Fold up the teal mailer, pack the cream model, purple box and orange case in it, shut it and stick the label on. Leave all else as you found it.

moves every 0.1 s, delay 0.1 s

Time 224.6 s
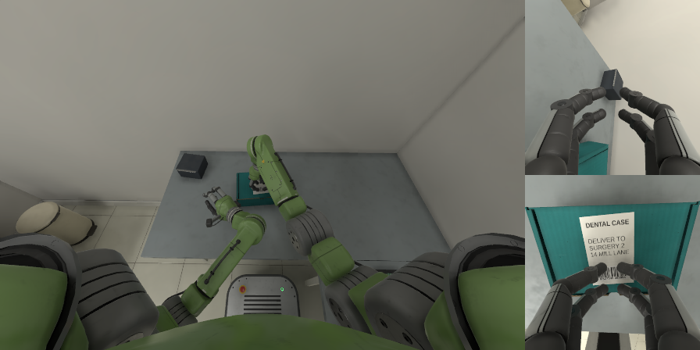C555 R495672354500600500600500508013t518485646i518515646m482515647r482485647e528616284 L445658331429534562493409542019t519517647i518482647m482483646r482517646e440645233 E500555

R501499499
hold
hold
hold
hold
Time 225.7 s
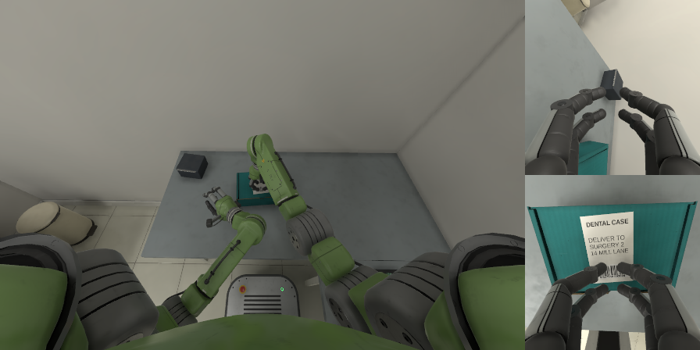C555 R495672354500600500600500508014t518485646i518515646m482515647r482485647e528616284 L445658331429534562493409542019t519517647i518482647m482483646r482517646e440645234 E500555

R527475503501508502500t500484500i500516500m500516500r500484500 Lt500516500i500485500m500484500r500516500
R542484505501512503500t500482500i500518500m500518500r500482500 Lt500518499i500482500m500482500r500518500
R550489506500513504500t500482500i500519500m500519500r500481500 Lt500518499i500481500m500481500r500519500
R552491507500513504500t500482500i500519500m500519500r500481500 Lt500518500i500481500m500481500r500519500
R551491507500513504500t500483500i500518500m500518500r500482500 Lt500514500i500484500m500484500r500516500
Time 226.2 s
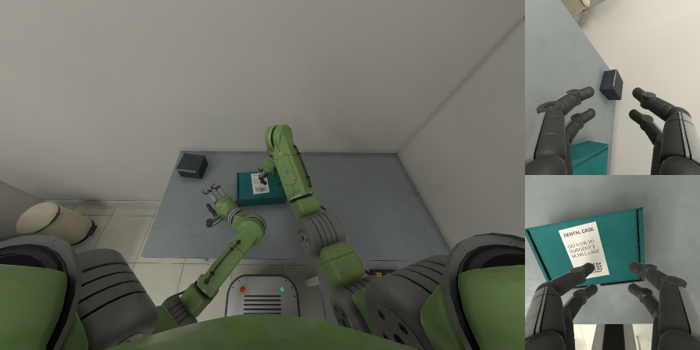C555 R511662356495600501600505493055t518464647i518535647m482535647r482465647e535614283 L445658331429534562493409542060t519539646i518463647m482463647r482537647e440645234 E500555

R550490507500514503500t500489500 Lt500509500
R549490506500514503500r500493499
R550490506501513503500i500503500
R550491506501513504500
R547491506500513504500
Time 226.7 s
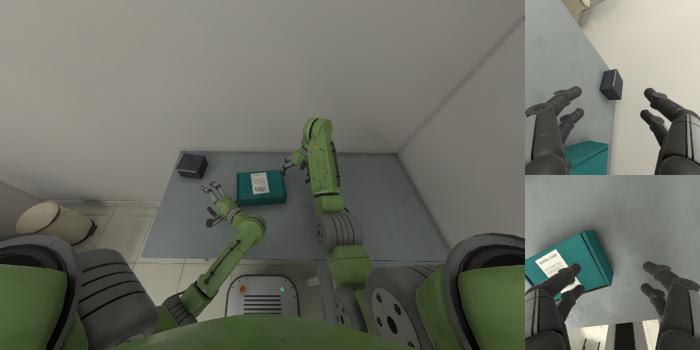C555 R537657360489599504594512470089t518447647i518552647m482552647r482448647e546613283 L445658331429534562493409542089t519553647i518448647m482448647r482552647e440645234 E500555

R530494504500508502500
hold
hold
hold
hold
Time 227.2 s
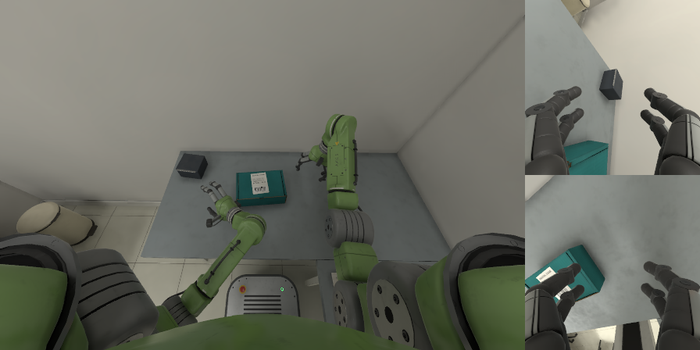C555 R549655363485599506590516459090t518447647i518553647m482552647r482447646e551612285 L445658331429534562493409542090t519553647i518447647m482448647r482553647e440645233 E500555

hold
hold
hold
hold
hold
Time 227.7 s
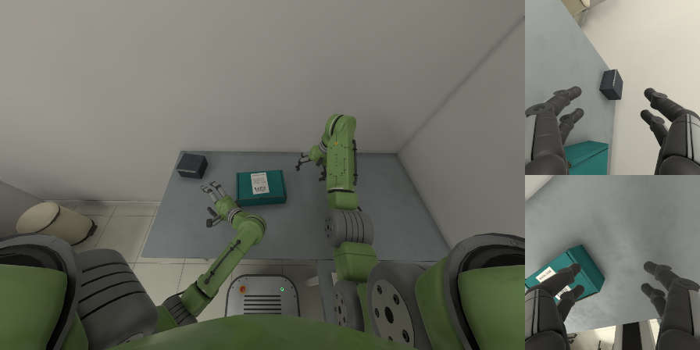C555 R549655363486599506590515459090t518447647i518553647m482552647r482447646e551612285 L445658331429534562493409542090t519553647i518447647m482448647r482553647e440645234 E500555

hold
hold
hold
hold
hold
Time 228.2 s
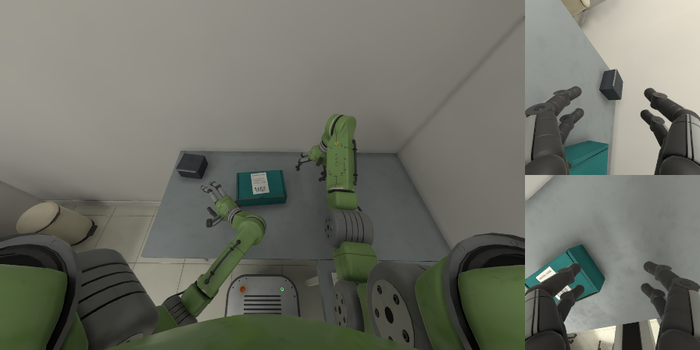C555 R549655363486599506590515459090t518447647i518553647m482552647r482447646e551612285 L445658331429534562493409542090t519553647i518447647m482448647r482553647e440645234 E500555

hold
hold
hold
hold
hold
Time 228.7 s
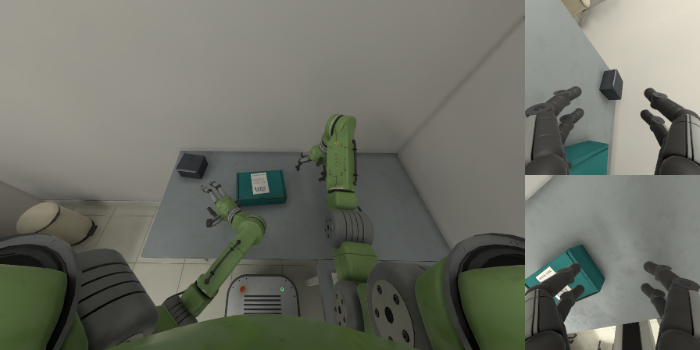C555 R549655363486599506590515459090t518447647i518553647m482552647r482447646e551612285 L445658331429534562493409542090t519553647i518447647m482448647r482553647e440645234 E500555

done
